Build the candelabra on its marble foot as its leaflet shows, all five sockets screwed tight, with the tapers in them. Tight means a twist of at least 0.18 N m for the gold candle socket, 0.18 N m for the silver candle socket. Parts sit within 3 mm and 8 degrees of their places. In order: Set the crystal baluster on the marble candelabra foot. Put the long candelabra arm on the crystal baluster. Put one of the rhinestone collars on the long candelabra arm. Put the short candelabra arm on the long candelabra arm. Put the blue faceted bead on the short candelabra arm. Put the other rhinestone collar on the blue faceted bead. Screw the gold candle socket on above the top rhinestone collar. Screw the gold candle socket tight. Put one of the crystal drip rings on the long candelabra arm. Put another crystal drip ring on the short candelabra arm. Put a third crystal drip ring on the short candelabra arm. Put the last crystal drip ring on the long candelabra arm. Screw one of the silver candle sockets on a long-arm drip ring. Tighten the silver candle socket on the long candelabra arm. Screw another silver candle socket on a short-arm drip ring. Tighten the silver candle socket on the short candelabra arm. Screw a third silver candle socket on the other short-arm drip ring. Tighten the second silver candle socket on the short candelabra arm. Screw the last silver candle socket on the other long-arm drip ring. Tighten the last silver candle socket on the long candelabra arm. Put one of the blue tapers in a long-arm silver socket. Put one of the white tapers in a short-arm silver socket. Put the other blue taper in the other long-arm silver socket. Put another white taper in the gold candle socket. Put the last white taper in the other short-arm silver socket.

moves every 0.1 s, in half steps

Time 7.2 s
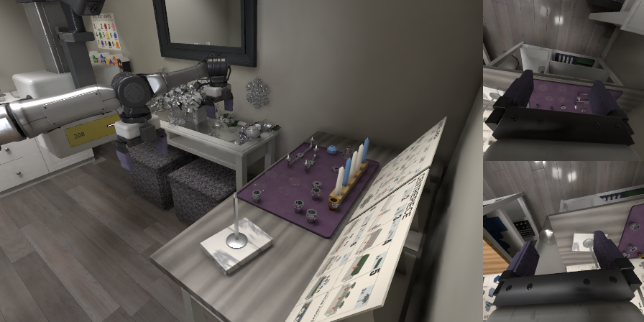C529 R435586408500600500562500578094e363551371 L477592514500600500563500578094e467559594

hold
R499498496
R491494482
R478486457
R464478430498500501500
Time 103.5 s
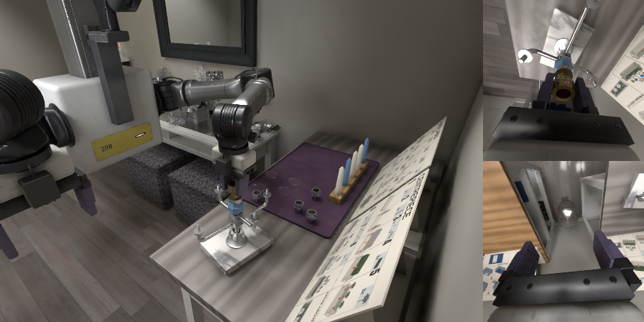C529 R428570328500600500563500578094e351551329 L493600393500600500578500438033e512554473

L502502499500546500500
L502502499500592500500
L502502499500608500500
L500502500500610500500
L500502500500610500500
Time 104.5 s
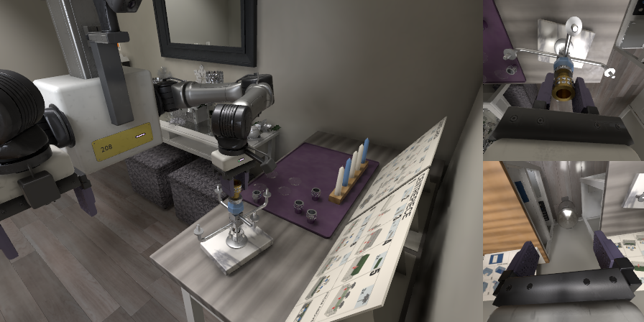C529 R428570328500600500563500578094e351551329 L493600393500600501416500445033e513558472

L503502501500610500500
L503502501500608500500
L503502501502608499500
L503502501502608499500
L503502501500608500500
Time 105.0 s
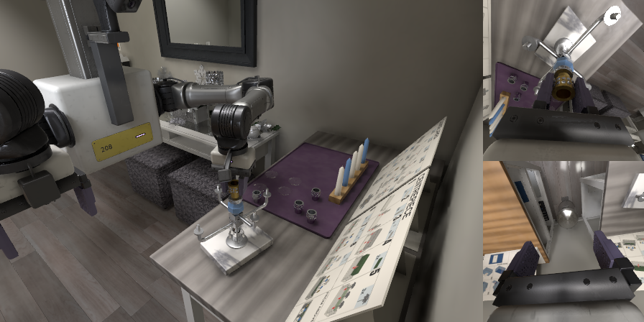C529 R428570328500600500563500578094e351551329 L493601393501600501410500543033e513561472

L503502501500610500500
L503502501500610500500
L503502501500608500500
L503502501500608500500
L503502501500608500500
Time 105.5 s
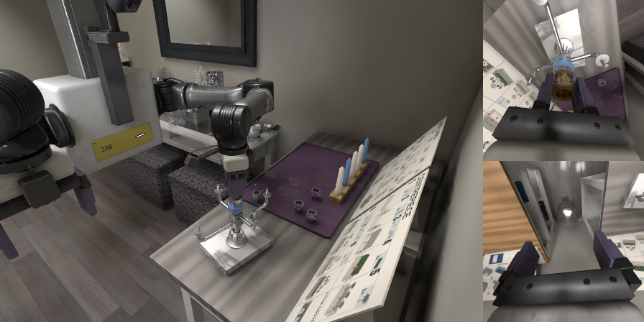C529 R428570328500600500563500578094e351551329 L493601393501600500491500600033e513563472

L503502501500610500500e501498504
L503502501500610500500
L502502499500608500500
L502502499500608500500
L502502499500608500500
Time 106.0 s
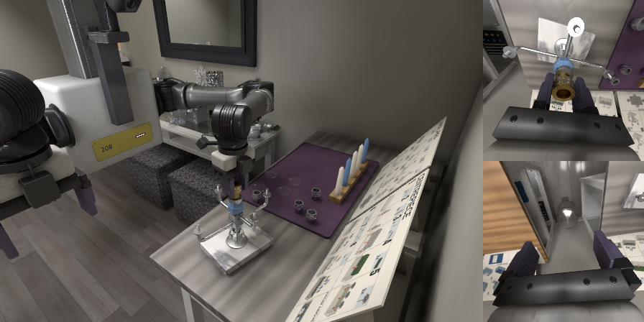C529 R428570328500600500563500578094e351551329 L493601393500600499581500559033e513564472

L502502499500608500500
L502502499500610500500
L502502499500602500510
L502502499500562500508
L502502499500522500500
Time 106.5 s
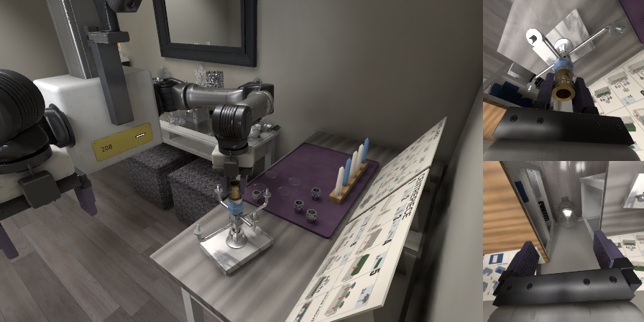C529 R428570328500600500563500578094e351551329 L493601393500600499599500483033e513565472

hold
hold
hold
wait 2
L500498500500456500500
L500498500500412500500
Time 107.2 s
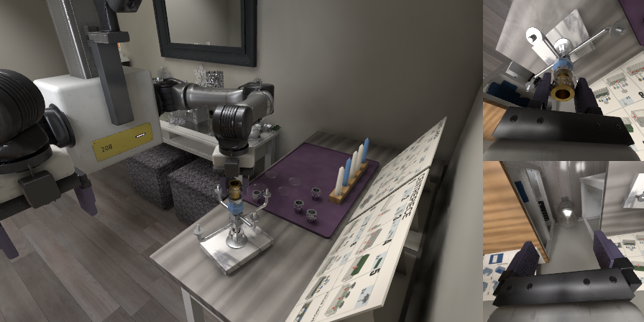C529 R428570328500600500563500578094e351551329 L493601393500600499599500487041e513565472

L500500500500398500500
L500502500500398500500
L500500500501396502500
L500500500501396502500e500492500
L500500500500396500500
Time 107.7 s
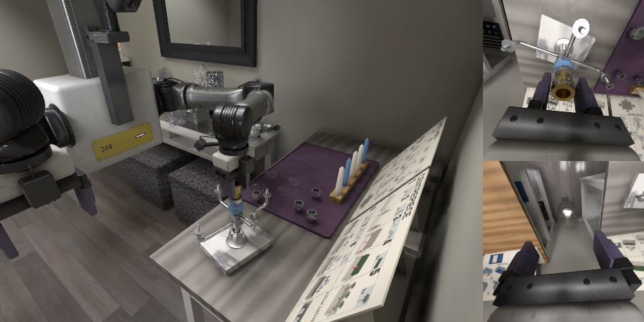C529 R428570328500600500563500578094e351551329 L493601393500600500559500581041e513564472

L500500500500396500500
L500500500501396502500
L500500500500396500500
L500500500500398500500
L498500501500398500500
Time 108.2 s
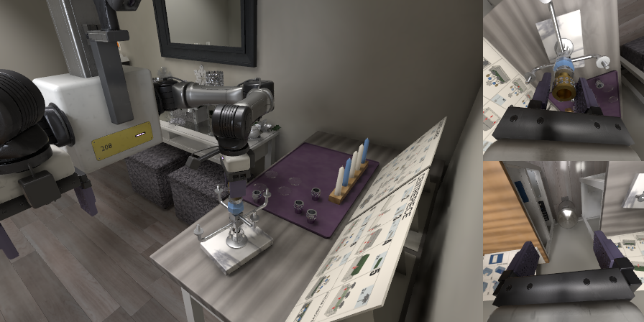C529 R428570328500600500563500578094e351550329 L493601393500600500466500594041e513563472

L500500500500396500500e499486503
L500500500500396500500
L500498500500396500500
L500498500500398500500
L500500500500398500500
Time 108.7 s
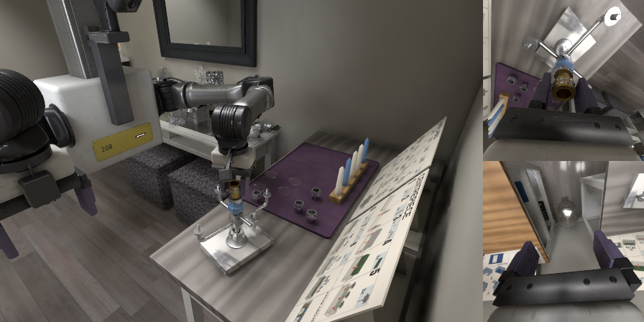C529 R428570328500600500563500578094e351551329 L493601393500600500403500524041e513560472

L500500500500396500500
L500500500500396500500
L500500500500396500500
L500500500500396500500
L500500500500396500500
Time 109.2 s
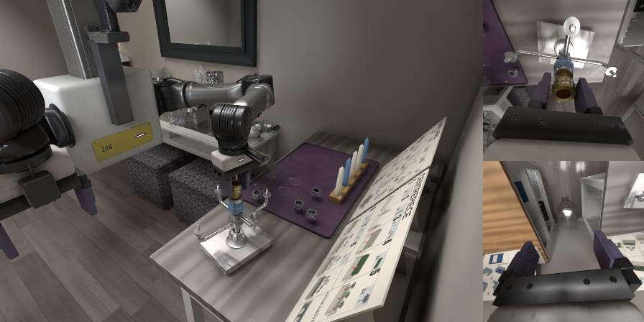C529 R428570328500600500563500578094e351551329 L493601393500600500426500432041e513559472

L500500500500396500500
L500500500500398500500
L500500500500398500500
L500500500500396500500
L500500500500396500500e498486501
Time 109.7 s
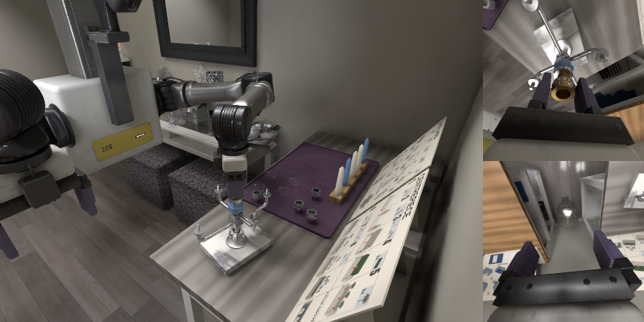C529 R428570328500600500563500578094e351551329 L493601393500600500505500400041e513557473

L500500500500404500460
L500498500500440500500
L500500500
hold
L500500500500500500500
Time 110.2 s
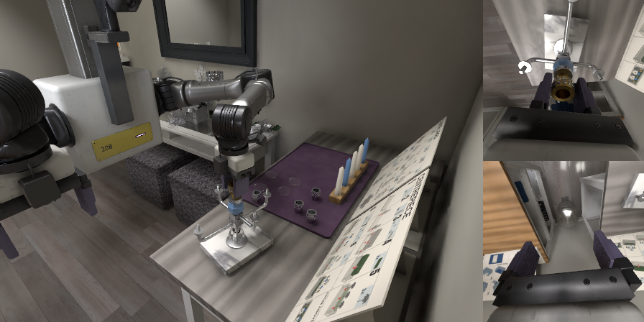C529 R428570328500600500563500578094e351551329 L493601393500600500558500418038e512555473

hold
hold
hold
L501500497500544500500
L501500497500588500500
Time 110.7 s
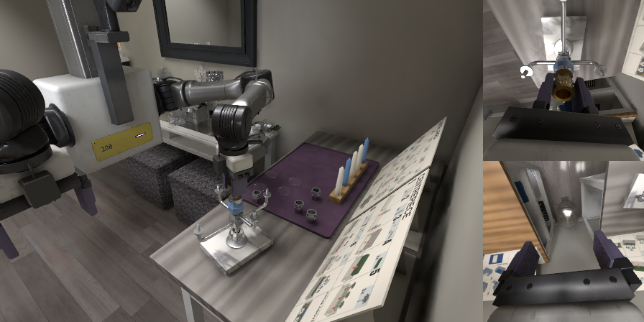C529 R428570328500600500563500578094e351551329 L493601393500600500538500408033e512555473

L500500500500602500500
L500500500500604500500
L500500500500604500500
L500500500500604500500
L500500500500604500500
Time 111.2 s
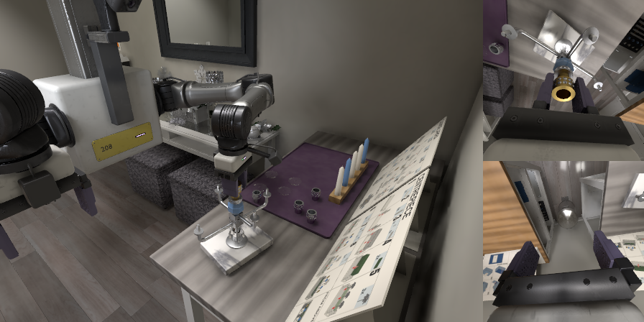C529 R428570328500600500563500578094e351551329 L493601393500600500444500417033e513558472

L500500500500602500500
L500500500500602500500
L500500500500604500500
L500500500500604500500e500500500
L500500500500604500500
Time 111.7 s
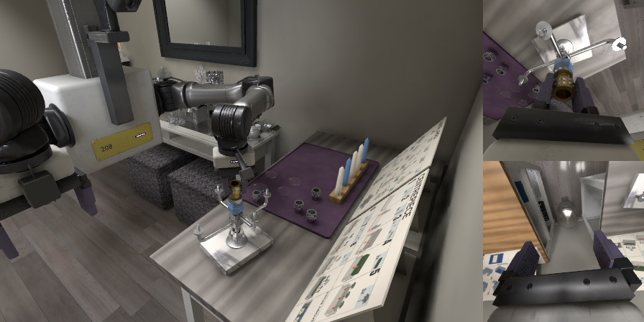C529 R428570328500600500563500578094e351551329 L493601393500600500400500500033e513560472

L502500499500604500500
L502500499500604500500
L502500499500602500500
L502500499500602500500
L502500499500604500500
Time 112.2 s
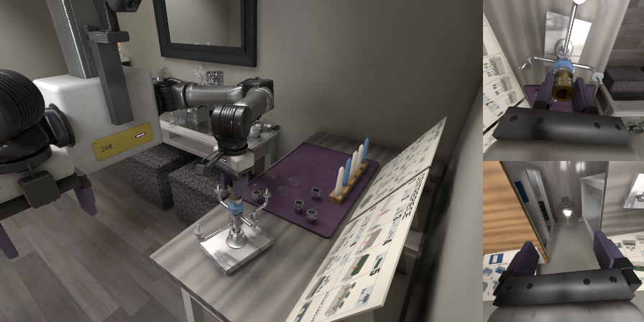C529 R428570328500600500563500578094e351551329 L493601393500600500444500583033e513562472

L502500499500604500500
L502500499500604500500
L502500499500604500500
L502500499500602500500
L502500499500602500500
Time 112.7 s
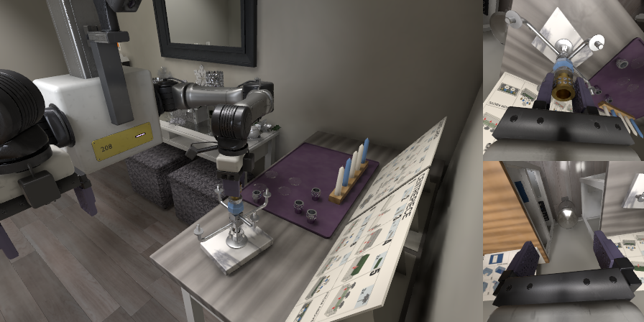C529 R428570328500600500563500578094e351551329 L493601393500600500538500593033e513564472

L502500499500604500500
L502500499500604500500
L502500499500604500500
L502500499500604500500
L502500499500604500500e499498498
